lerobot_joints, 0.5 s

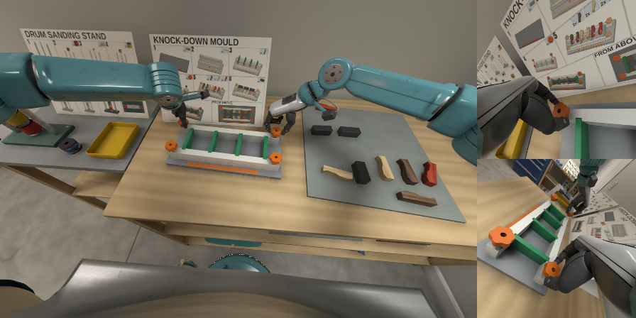R joints 95 34 -92 82 108 -54 -38, 560 -96 900, 1 -1 -100, 19 98 -1, 16, tips 15 25 124, 15 68 125, 6 43 68. L joints 108 39 -110 102 55 -80 103, 582 236 900, 0 0 -100, -83 -55 0, 15, tips 16 -25 124, 16 -68 125, 7 -43 70. Torso joints 248. Base. Camera 164 5 1291, 57 4 -82, 7 -100 0
{"right_j1.pos": 95.2, "right_j2.pos": 34.3, "right_j3.pos": -91.7, "right_j4.pos": 82.4, "right_j5.pos": 107.6, "right_j6.pos": -54.4, "right_j7.pos": -38.3, "right_grip.pos": 17, "right_thumb_x.pos": 14.7, "right_thumb_y.pos": 24.8, "right_thumb_z.pos": 124.4, "right_index_x.pos": 15.4, "right_index_y.pos": 68.2, "right_index_z.pos": 125.1, "right_middle_x.pos": 6.1, "right_middle_y.pos": 43.4, "right_middle_z.pos": 68.3, "left_j1.pos": 108.3, "left_j2.pos": 39.4, "left_j3.pos": -110.5, "left_j4.pos": 102.0, "left_j5.pos": 55.5, "left_j6.pos": -79.8, "left_j7.pos": 103.4, "left_grip.pos": 16, "left_thumb_x.pos": 16.2, "left_thumb_y.pos": -25.4, "left_thumb_z.pos": 124.0, "left_index_x.pos": 15.8, "left_index_y.pos": -68.1, "left_index_z.pos": 124.7, "left_middle_x.pos": 6.7, "left_middle_y.pos": -43.4, "left_middle_z.pos": 69.5, "t1.pos": 248.3, "forward.pos": 0.0, "left.pos": 0.0, "turn_left.pos": 0.0}

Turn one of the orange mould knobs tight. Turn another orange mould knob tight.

{"right_j1.pos": 106.5, "right_j2.pos": 36.8, "right_j3.pos": -107.6, "right_j4.pos": 102.4, "right_j5.pos": 67.9, "right_j6.pos": -44.8, "right_j7.pos": 41.5, "right_grip.pos": 2, "right_thumb_x.pos": 17.8, "right_thumb_y.pos": 41.5, "right_thumb_z.pos": 119.8, "right_index_x.pos": 17.4, "right_index_y.pos": 52.4, "right_index_z.pos": 120.6, "right_middle_x.pos": 6.1, "right_middle_y.pos": 44.0, "right_middle_z.pos": 63.4, "left_j1.pos": 111.4, "left_j2.pos": 51.0, "left_j3.pos": -114.4, "left_j4.pos": 104.0, "left_j5.pos": 61.4, "left_j6.pos": -48.0, "left_j7.pos": 57.3, "left_grip.pos": 1, "left_thumb_x.pos": 16.2, "left_thumb_y.pos": -42.9, "left_thumb_z.pos": 119.6, "left_index_x.pos": 17.7, "left_index_y.pos": -51.6, "left_index_z.pos": 120.3, "left_middle_x.pos": 6.8, "left_middle_y.pos": -43.4, "left_middle_z.pos": 63.7, "t1.pos": 247.3, "forward.pos": -0.1, "left.pos": -0.1, "turn_left.pos": 0.0}
